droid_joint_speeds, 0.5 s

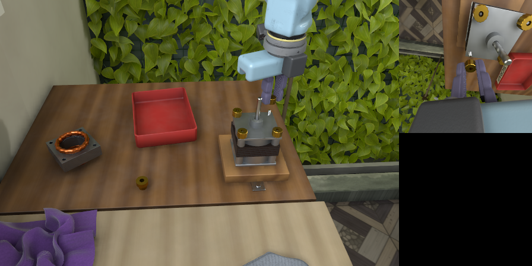R joints 50 23 17 99 -27 70 -161, 444 -296 132, 0 0 -100, 93 37 0, 15. Torso joints 365. Camera 618 214 463, -5 -77 -63, -100 6 1

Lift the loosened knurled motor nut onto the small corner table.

[-0.23, 0.07, -0.42, -0.03, 0.20, -0.08, 1.66, 1.00, 0.000]
